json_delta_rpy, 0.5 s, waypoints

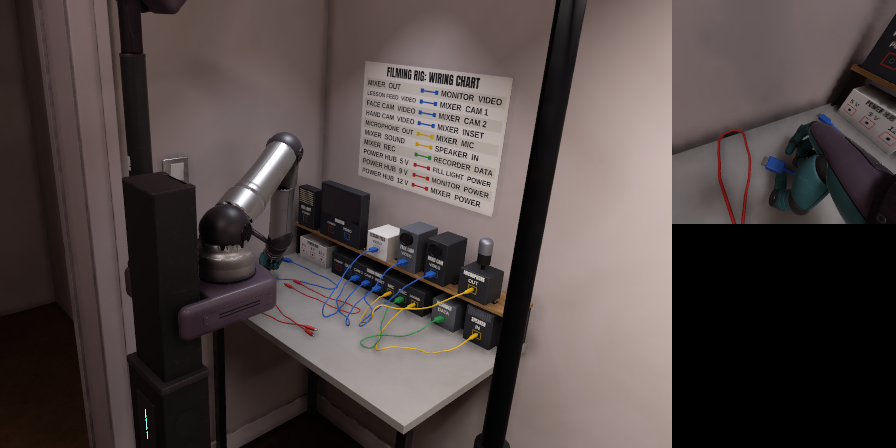R 463 425 19, -26 31 -91, 77 64 0, 18, tips 17 24 106, 17 70 108, 6 43 74, -10 40 66, -22 40 59. Base. Camera -591 -1021 858, 66 67 -34, 72 -69 5

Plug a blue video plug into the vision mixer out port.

{"arm": {"position": {"x": -2.0, "y": 7.8, "z": -22.4}, "rotation": {"roll": 0.1, "pitch": -0.1, "yaw": -0.1}, "grip": 0.19, "thumb": {"thumb_x": -0.3, "thumb_y": -0.5, "thumb_z": 0.0}, "index": {"index_x": -0.5, "index_y": 0.1, "index_z": -0.1}, "middle": {"middle_x": -0.3, "middle_y": 0.2, "middle_z": 0.2}, "ring": {"ring_x": 0.0, "ring_y": 0.0, "ring_z": -0.5}, "little": {"little_x": 0.1, "little_y": 0.0, "little_z": 0.1}}, "base": {"forward": -0.1, "left": 0.0, "turn_left": 0.0}}
